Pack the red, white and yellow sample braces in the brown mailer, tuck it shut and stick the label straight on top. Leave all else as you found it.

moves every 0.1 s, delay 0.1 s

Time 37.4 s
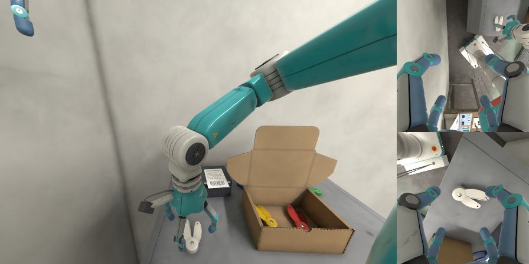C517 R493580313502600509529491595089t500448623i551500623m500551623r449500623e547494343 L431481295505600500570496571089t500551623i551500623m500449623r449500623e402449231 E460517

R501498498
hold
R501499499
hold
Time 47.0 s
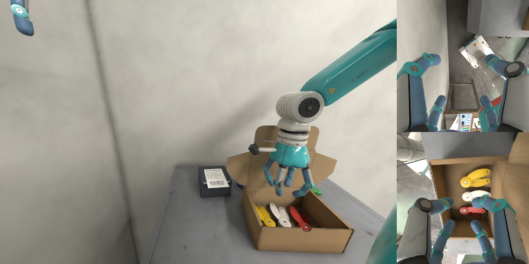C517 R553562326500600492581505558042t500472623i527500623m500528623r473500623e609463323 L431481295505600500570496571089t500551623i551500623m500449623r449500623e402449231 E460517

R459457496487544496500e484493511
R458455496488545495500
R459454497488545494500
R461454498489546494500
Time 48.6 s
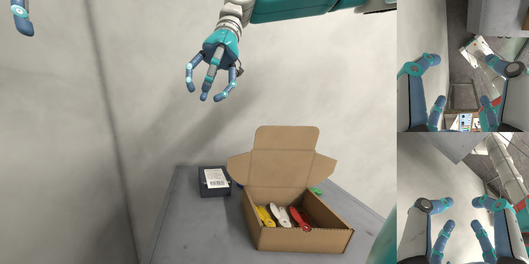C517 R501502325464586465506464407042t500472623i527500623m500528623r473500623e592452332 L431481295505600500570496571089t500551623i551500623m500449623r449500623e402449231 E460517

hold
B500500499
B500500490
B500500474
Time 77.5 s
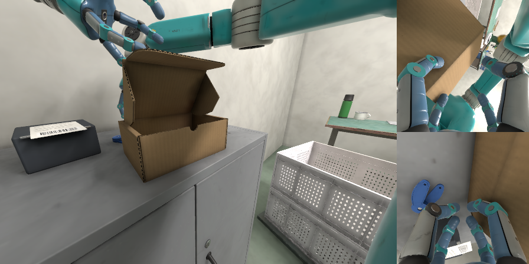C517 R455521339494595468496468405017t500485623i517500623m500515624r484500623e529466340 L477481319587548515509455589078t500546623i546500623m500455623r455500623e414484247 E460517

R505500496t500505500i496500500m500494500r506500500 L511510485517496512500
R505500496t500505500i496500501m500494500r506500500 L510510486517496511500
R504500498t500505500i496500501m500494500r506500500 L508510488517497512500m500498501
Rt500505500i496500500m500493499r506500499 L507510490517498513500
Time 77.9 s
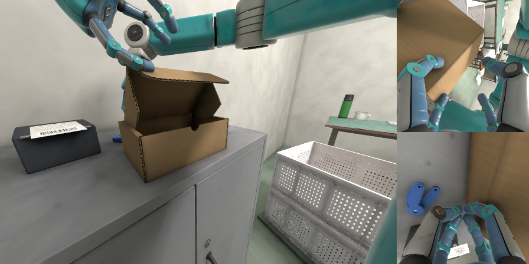C517 R457521338494595468496468405004t500491623i512500623m500509624r491500624e531466341 L481486314575557533515436576077t500546623i546500623m500456623r455500623e407487242 E460517

Rt500505500i494500500r506500499 L506510492517500514500
Ri494500500 L506511493517502515500m500497500
Rt500504499i494500500 L506511495517504517500m500496500
Rt500506497i494500496m500492496r508500496 L506511496516506518500
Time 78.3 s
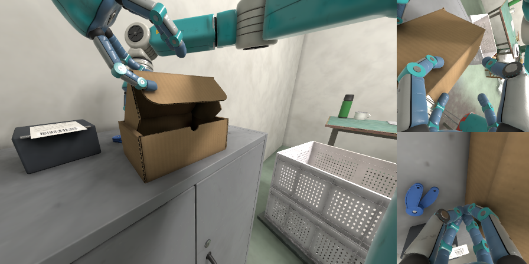C517 R457522338494595468496468405000t500494625i509500625m500507625r492500625e532466342 L483491311563562548531424557076t500546623i546500623m500457623r455500623e402486239 E460517

Rt500507497i493500496m500491496r510500496 L506511497514508519500m500495500
L505512498513508520500
Ri493500496m500491496r510500495 L504512498513507520500m500494500
Rt500505497i494500497m500493496r508500495 L504511498513507519500
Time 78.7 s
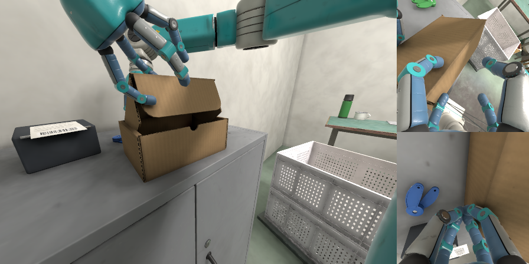C517 R457522338494595468496468405000t500494625i508500624m500506625r492500626e532466342 L485496310549567556558427536077t500546623i546500623m500456623r455500623e403482240 E460517

Rr508500496 L504511498511506516500m500494500
Rr508500496 L504512496508504510500i498500500
Rt500506496i493500496m500492495r509500495 L505512494505503506500m500494500
Rr510500495 L505512494503503505500i497500500m500493500
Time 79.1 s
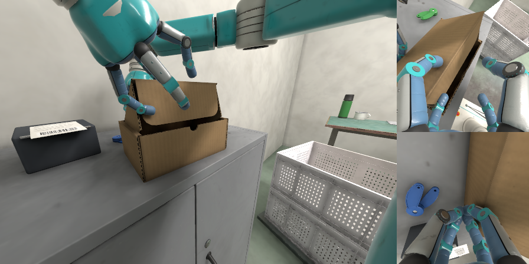C517 R457522338494595468496468405000t500494624i508500624m500506625r492500625e531466342 L486502309540567562574437521077t500546623i548500623m500455623r455500623e404480241 E460517

L505511495501504503500
Rt500506497r509500495 L505510495498503501500i496500500
L504506495494501495500i495500500
Rm500492496 L503501496490500488500
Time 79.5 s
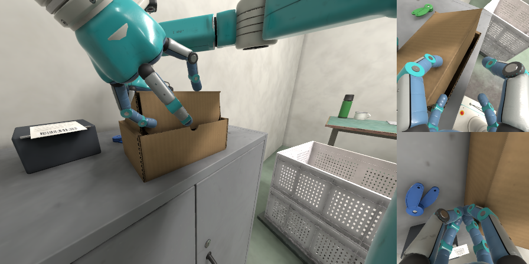C517 R457522338494595468496468405000t500494624i508500624m500506624r493500625e532466342 L488506307540569561577439518081t500546623i548500623m500452623r455500623e404481241 E460517

L502498496487499483500m500498500
L502498496486498482500i494500500
Rt500505497 L501500496485497482500m500503500
R501498499r508500496 L501501497485497481500i495500500m500504500
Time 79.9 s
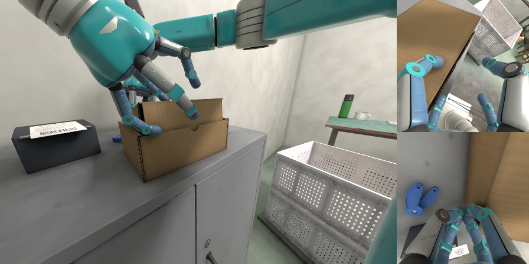C517 R457522338494595468496468405000t500494624i508500624m500506624r493500625e532466341 L489506305555567549560427533083t500546623i546500623m500450623r455500623e403487239 E460517

L501504498486497484500m500504500
L501508498488498488500
Rt500505497i494500497 L501512499489499491500
L501515500491500495500
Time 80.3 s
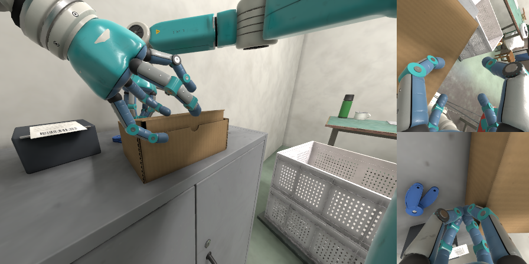C517 R457521338494595468496468405000t500494624i508500624m500506624r493500625e532466342 L489509304568562539542424549079t500546623i544500623m500453623r455500623e402495237 E460517

Rm500493496 L501512500494500498500i499500500
hold
hold
R500497499r507500496 L501498499t500499500i497500500m500501500r501500500
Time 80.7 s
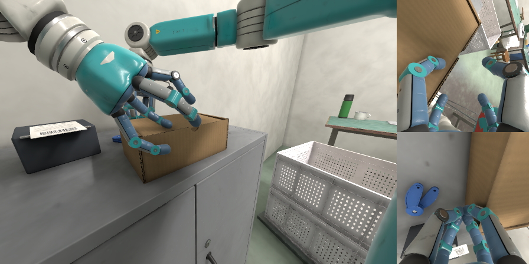C517 R457521338494595468496468405000t500494624i508500624m500506624r493500625e532466342 L489513305570563534539426555079t500546623i543500623m500454623r455500623e403499237 E460517

R500489501 L501490497t500491500i495500500m500509500r509500500
R500481503 L500482496t500489500i495500500m500512500r510500500
R501477503500503500500t500504497 L499480495500498501500t500495500i495500500m500506500r505500500
R504478503499506499500 L496482495499496503500t500496500i495500500m500505500r505500500
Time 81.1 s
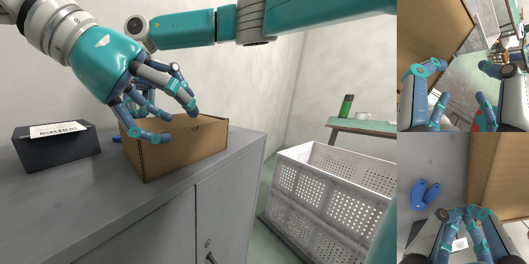C517 R457516339494595468495468405000t500494624i508500624m500506624r492500625e531464341 L489509304570563535539426555063t500538623i539500623m500462623r462500623e403497237 E460517

R514480505497513498500 L487487496499492508500t500497499i494500499m500505499r505500499
R526484507495522497500 L477491497499487512500t500497500i498500500m500503500r503500500
R538485508493530495500e543486506 L470493497500482516500t500496500i494500499m500506499r506500499
R546485509491535493500e551487504 L465493497500478519500t500500501i501500500m500499500r499500500
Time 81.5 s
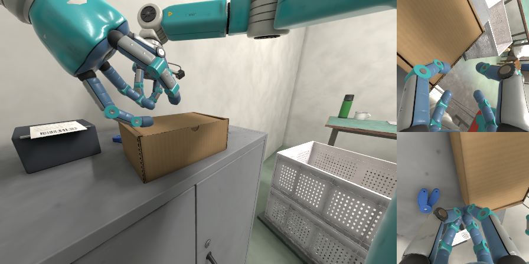C517 R465509342489593465470463412000t500494623i508500624m500506624r492500624e539460342 L481504302555572543540432562056t500535623i534500623m500466623r466500623e399488236 E460517

R548487509489539492500m500494496 L465495497501475520500m500499500r499500500
R547492508488542492500r506500496 L468497498501474519500
R545496506487543493500 L470499500500473519500i501500501
R542499504487541494500 L470501501500472520500
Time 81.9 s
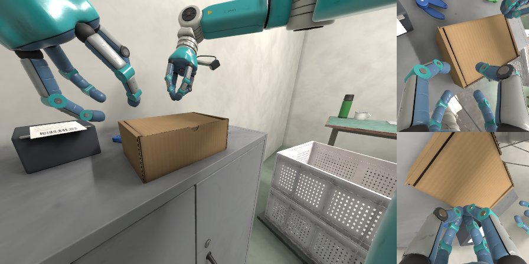C517 R484504346477589460423458452000t500494623i508500624m500506623r492500624e562455343 L465503302513581557532442575056t500535623i534500623m500466623r466500623e397473235 E460517

R540502504487537495500 L469504503500473520500
R537503504488532497500 L467505504500474519500
R529503503491523498500 L466506504500477518500
R521502502493514498500 L468506504500481516500
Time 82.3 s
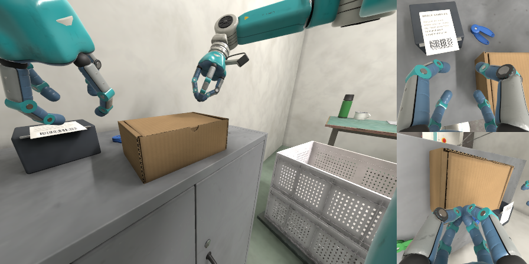C517 R501506348461583461409459506000t500494623i508500624m500506623r492500624e585455337 L450506303467578552515449585056t500535623i535500623m500466623r466500623e404464240 E460517

R511500501496507499500r506500497 L474507505501486512500
Ri495500497 L482509506501490508500e508498505
L487511507501495504500e505494502
Rt500504497 L490511507e501497500
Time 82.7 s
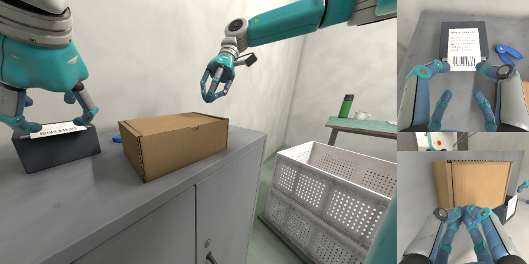C517 R505506348458582460409461516000t500494623i508500624m500506623r492500624e591455335 L439510306445571544506450587056t500535623i534500623m500466623r466500623e408462243 E460517

L494506504e499503500
Le499503500
hold
hold
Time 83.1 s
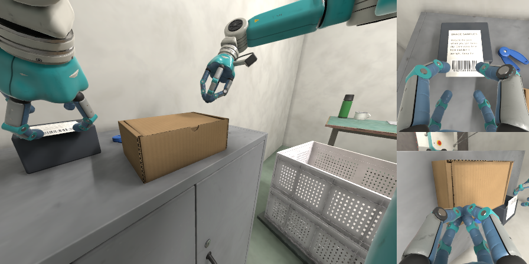C517 R505506348458582460409461516000t500494622i508500623m500506623r492500624e591455335 L437512308445571544506450586056t500535623i534500623m500466623r466500623e408462242 E460517

hold
L497504503t500495500i495500500m500504500r504500500
Rt500503498 L494509507
Rm500495497 L493512509t500494499i494500499m500504500r505500500
L492512509t500494499i494500499m500504500r504500500
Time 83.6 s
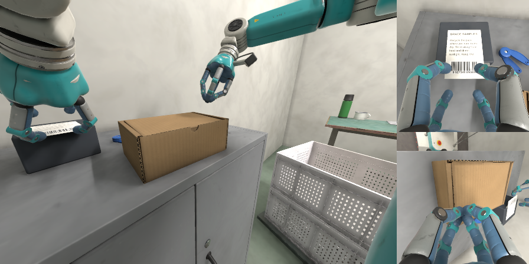C517 R505506348458582460409461516000t500494622i508500623m500506623r492500624e591455335 L435514309445571544505450586050t500531623i531500623m500468623r468500623e408463243 E460517

L492511508t500495500i495500500m500504500r504500500
Rr505500497 L492509506t500496500i496500500m500504500r504500500
L495505503t500496500i496500500m500504500r504500500
Lt500495500i495500500m500504500r504500500
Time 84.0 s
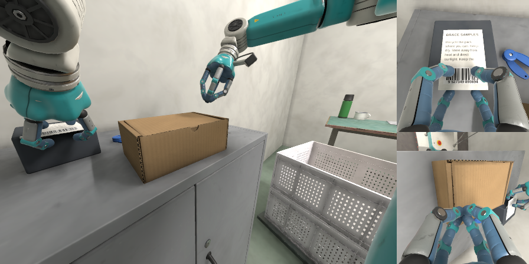C517 R505506348458582460409461516000t500493622i508500623m500506623r492500624e591455335 L432520313445571544505450586040t500525623i526500623m500472623r473500623e408467243 E460517

Lm500504500r504500500
Lt500496500i496500500m500504500r504500500
Rt500499500i497500500m500501500r500500501 Lt500496500i495500500m500504500r504500500
Rm500501500 Lt500496500i495500500m500504500r505500500
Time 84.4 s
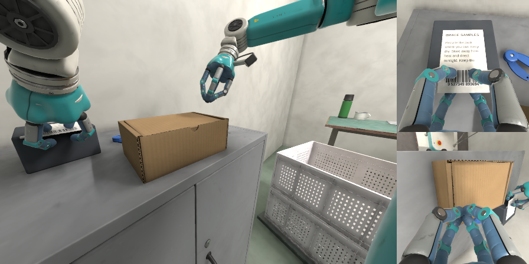C517 R505506348458582460409461516000t500493622i508500623m500506623r492500623e591455335 L431520313445571544506450586030t500520623i521500623m500477623r477500623e408467243 E460517

Rm500499500 L501498500t500496500i495500500m500504500r505500500
Rr501500499 L501498500t500496500i494500499m500504500r505500500
Rm500498499 L501498500t500495500i493500499m500505500r505500500
Rt500497499i498500498m500501498r499500498 L500498499t500495500i493500499m500505500r505500500
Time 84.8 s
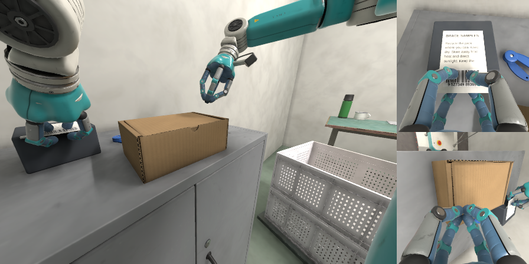C517 R505506348458582460409461516003t500492623i508500625m500508624r491500625e591455335 L431520313445571545506450586021t500515623i518500624m500481623r482500623e408467243 E460517

Rt500500497i491500494m500495495r506500495 L500498499t500495500m500505500r505500500
Rt500505495i485500491m500489492r512500492 L500498499t500494500i493500499m500505500r501500500
Rt500508494i483500489m500486490r515500490 Lt500499499i493500499m500500499
Rt500504497i488500493m500491494r510500495 Lt500496498i496500498m500505498r505500498
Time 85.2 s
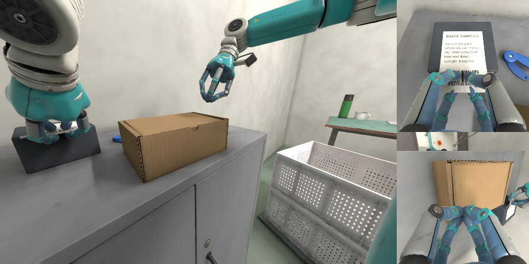C517 R505506348458582460409461516002t500491620i506500623m500507621r493500622e591455335 L431519313445571545506450586015t500512624i514500624m500484624r485500624e408467243 E460517

Rt500498501i497500498m500499499r501500500 Lt500494496i492500495m500509495r511500495
Lt500491495i487500492m500514493r516500492
Li487500492m500513493r515500492
hold
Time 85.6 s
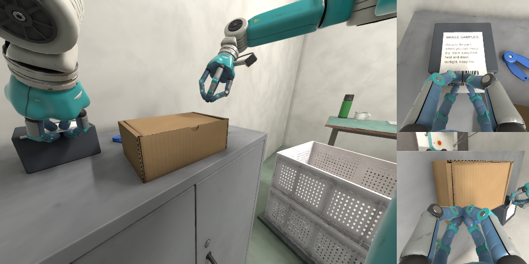C517 R505506348458582460409461516004t500490621i506500623m500508621r493500622e591455335 L431519313445570545506450586008t500509622i511500623m500488622r488500623e408466243 E460517

Rt500503499i493500496m500494497r505500497 Li488500494r511500494
Rt500507496i487500492m500489493r511500493
Rm500488493r512500493
Rt500499501i497500499m500498500r501500500
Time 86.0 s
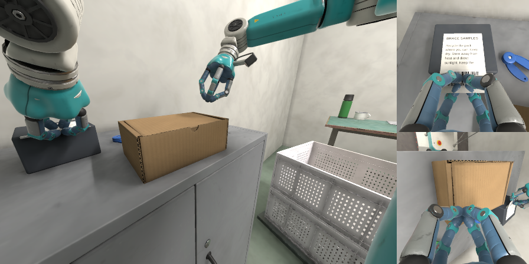C517 R505506348458582460409461516003t500491620i505500622m500508621r494500621e591455335 L431518313445570545506449586006t500508622i511500622m500489621r490500622e408466243 E460517

Rt500499501m500499500
hold
hold
Ri496500498r502500499
hold
hold
hold
Rr503500499
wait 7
Rm500497499
hold
hold
hold
Rm500497498
hold
hold
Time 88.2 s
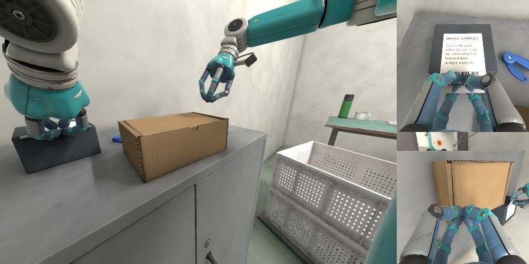C517 R505506348458582460409461516005t500490621i506500623m500509622r493500622e591455335 L431518313445570545506449586006t500508622i511500622m500489621r490500622e408466243 E460517

L502495498
L503487497
L505481496
L507477495500500500500
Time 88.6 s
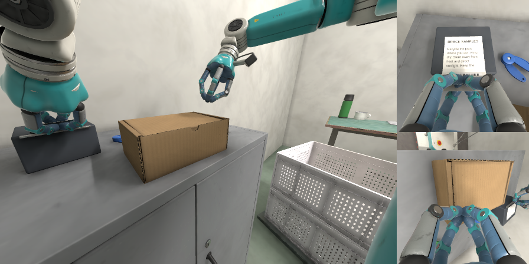C517 R505506348458582460409461516005t500490621i506500623m500509622r493500622e591455335 L432515313445571545506450586001t500507621i507500621m500492620r492500621e408465242 E460517

L505473496t500497499i496500498m500502500r504500498
L504470497
Rm500496499 L505467496t500497498m500502499
L506466495m500503498
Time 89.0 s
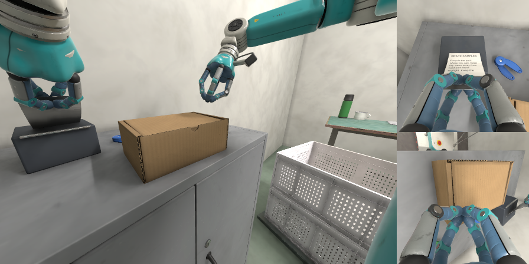C517 R505506348458582460409461516005t500490621i506500623m500509622r493500622e591455335 L434504311445571544506450586002t500507622i507500621m500492621r492500621e408459242 E460517

L506467495
L505470496
L507478499498505499500
L510486502496511499500
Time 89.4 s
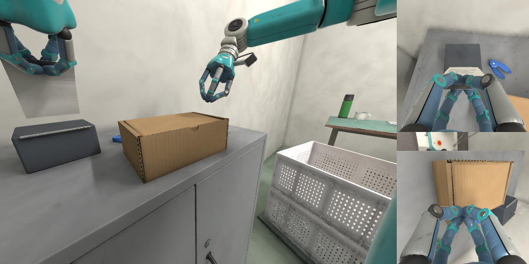C517 R505506348458582460409461516004t500490621i506500623m500508622r493500622e591455335 L436491310446571545507450587002t500507621i507500621m500492620r492500621e410451240 E460517

L517490507496520499500
L524491511495528498500
L526492512495535499500
L524493512497539500500
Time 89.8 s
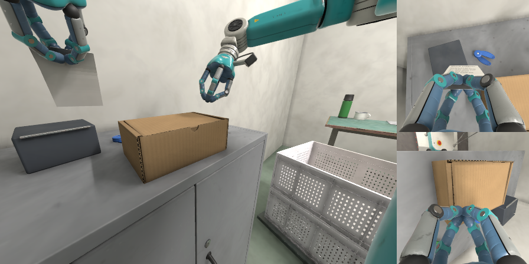C517 R505506348458582460409461516004t500490621i506500623m500508622r493500622e591455335 L445487314464576555535456583002t500507621i507500621m500492620r492500621e409450239 E460517

L521495510498539499500t500495497i494500496m500504498r505500497
L520496509500540498500t500494497i493500496m500505498r506500497
L522498508502539497500t500493496i492500495m500506497r507500496
L525500509503538496500
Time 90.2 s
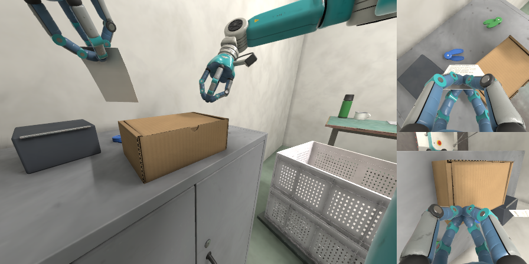C517 R505506348458582460409461516004t500490621i506500623m500508622r493500622e591455335 L455485319502577564575456549002t500507621i507500621m500492620r492500621e403454236 E460517

L532502511505536495500t500495497i494500496m500504498r505500497
L538503512507535493500t500494497i493500496m500505498r507500497
L539504512509531493500t500495497i494500497m500504498r505500498
L535505511509525494500t500494496i493500496m500505497r507500497
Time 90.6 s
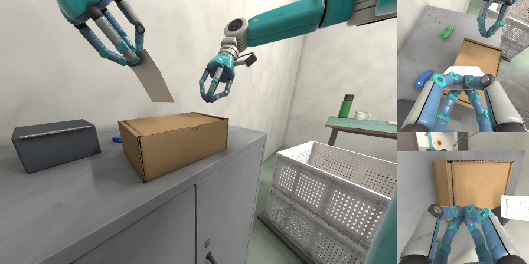C517 R505506348458582460409461516004t500490621i506500623m500508622r493500622e591455335 L470486324542569559585447502001t500507621i507500621m500492620r492500621e402465238 E460517

L526505508508519495500t500496498i496500498m500502499r503500498
L516506504506513497500
L508511501504507498500
L503514500
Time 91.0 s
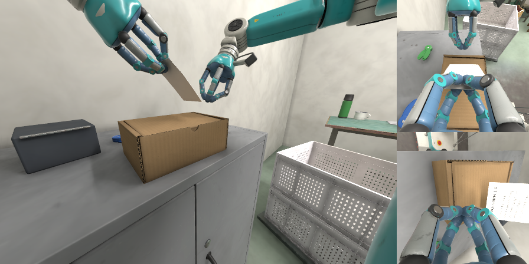C517 R505506348458582460409461516004t500490621i506500623m500508622r493500622e591455335 L480489327560560552579444475002t500507621i508500621m500492620r492500621e407476243 E460517

L501509499
hold
hold
L500499499
